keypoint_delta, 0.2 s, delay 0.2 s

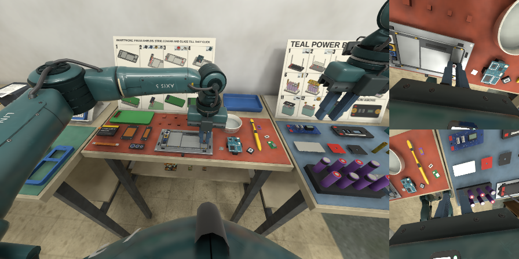R 339 223 296, -1 100 -1, 100 1 -8, 24. L 33 358 337, -3 100 0, 100 3 -8, 9. Base. Camera 385, 0 68 73, 100 0 0

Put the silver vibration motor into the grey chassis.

R500500500 L500502500505500500496500500 B500500500
